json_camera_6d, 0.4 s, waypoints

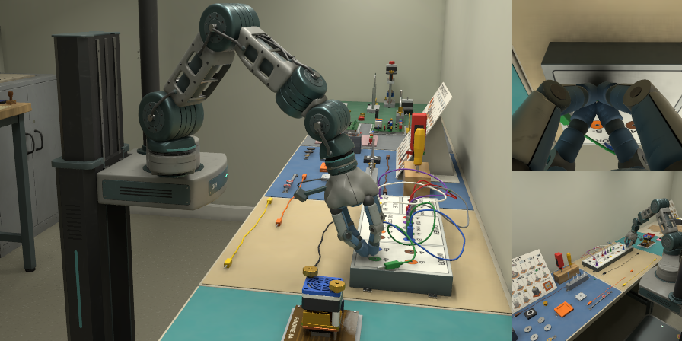R 220 148 1284, 32 93 16, 80 -36 48, 3, tips 0 -10 159, 11 0 160, 0 11 159, -12 0 160. Base. Camera 525, 1 -97 -24
{"arm": {"position": [0.220, 0.148, 1.284], "rotation": [-0.506, 0.024, 0.862, 0.802, -0.356, 0.480], "gripper": 0.003, "thumb": [0.000, -0.010, 0.159], "index": [0.011, 0.000, 0.160], "middle": [0.000, 0.011, 0.159], "ring": [-0.012, 0.000, 0.160]}, "base": [0.000, 0.000, 0.000]}

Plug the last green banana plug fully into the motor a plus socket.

{"arm": {"position": [0.223, 0.130, 1.272], "rotation": [-0.565, 0.010, 0.825, 0.776, -0.335, 0.535], "gripper": 0.029, "thumb": [0.000, -0.026, 0.158], "index": [0.026, 0.000, 0.157], "middle": [0.000, 0.025, 0.158], "ring": [-0.025, 0.000, 0.158]}, "base": [0.000, 0.000, 0.000]}
